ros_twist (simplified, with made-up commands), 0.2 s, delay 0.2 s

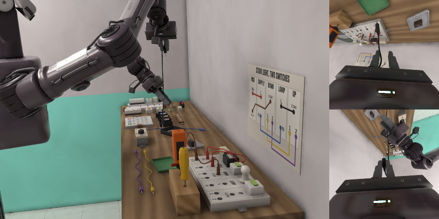R 600 24 482, 37 65 -67, -86 50 0, 11. L 626 85 249, 45 -51 -74, 64 76 -14, 24. Base. Camera 107 -1181 546, 36 90 -23, 92 -38 -5

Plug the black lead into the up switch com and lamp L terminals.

right_twist: {linear: {x: 0.000, y: 0.000, z: 0.000}, angular: {x: 0.00, y: 0.00, z: 0.00}}
right_gripper: {position: 0.000}
left_twist: {linear: {x: -0.001, y: -0.002, z: -0.025}, angular: {x: 0.00, y: 0.00, z: 0.00}}
left_gripper: {position: 0.024}
cmd_vel: {linear: {x: 0.000, y: 0.000}, angular: {z: 0.00}}
